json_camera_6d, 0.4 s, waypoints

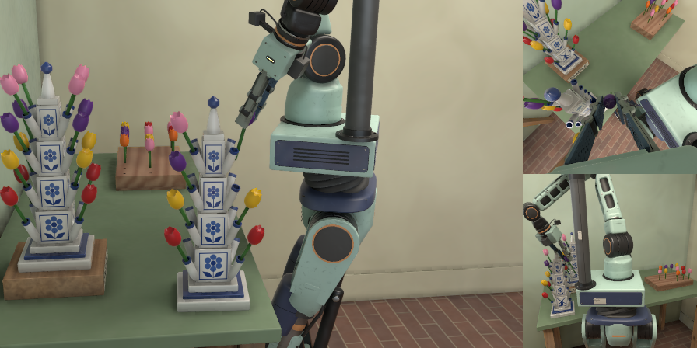R -23 -118 1357, -40 68 61, 46 -43 78, 24. Base. Camera 643, 3 -96 -29
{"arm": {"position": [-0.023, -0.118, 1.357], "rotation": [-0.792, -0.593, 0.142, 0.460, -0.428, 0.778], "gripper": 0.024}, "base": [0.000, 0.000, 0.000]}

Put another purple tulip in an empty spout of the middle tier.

{"arm": {"position": [0.010, -0.086, 1.231], "rotation": [-0.743, -0.664, 0.083, 0.429, -0.378, 0.820], "gripper": 0.002}, "base": [0.000, 0.000, 0.000]}
